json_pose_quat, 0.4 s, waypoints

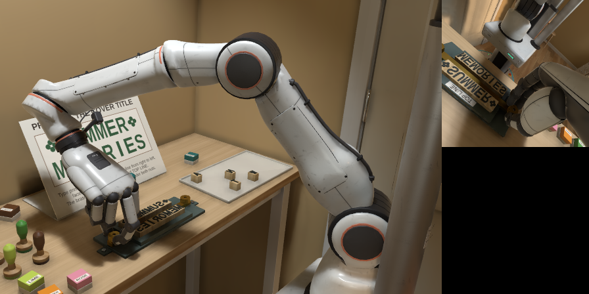R 490 236 37, 0 0 -100, -98 -20 0, 15, tips 23 48 176, 34 83 177, 8 87 177, -14 60 79, -31 59 72. Base. Camera -209 731 571, 60 -71 -37, -75 -66 5
{"arm": {"position": [0.490, 0.236, 0.037], "rotation": [0.000, 0.776, -0.631, -0.001], "gripper": 0.015, "thumb": [0.023, 0.048, 0.176], "index": [0.034, 0.083, 0.177], "middle": [0.008, 0.087, 0.177], "ring": [-0.014, 0.060, 0.079], "little": [-0.031, 0.059, 0.072]}, "base": [0.000, 0.000, 0.000]}

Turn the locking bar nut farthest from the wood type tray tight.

{"arm": {"position": [0.487, 0.239, 0.043], "rotation": [-0.005, 0.968, -0.252, -0.001], "gripper": 0.021, "thumb": [0.023, 0.045, 0.176], "index": [0.033, 0.084, 0.177], "middle": [0.008, 0.090, 0.177], "ring": [-0.014, 0.059, 0.080], "little": [-0.030, 0.059, 0.072]}, "base": [0.000, 0.000, -0.001]}
